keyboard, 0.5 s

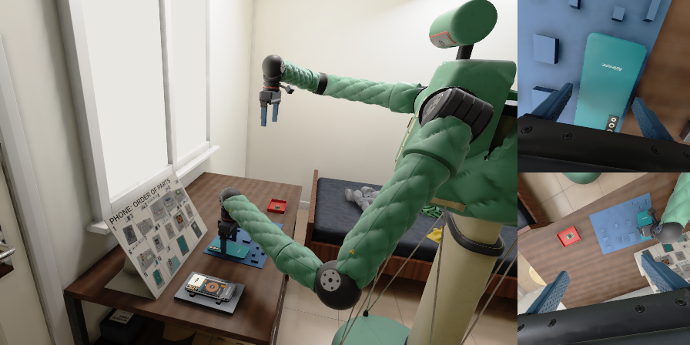R 57 217 1156, 0 100 0, -41 0 -91, 110. L -77 690 958, 0 100 0, -31 0 -95, 92. Camera 720, 2 36 93, 100 -6 0

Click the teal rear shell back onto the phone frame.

L> f8
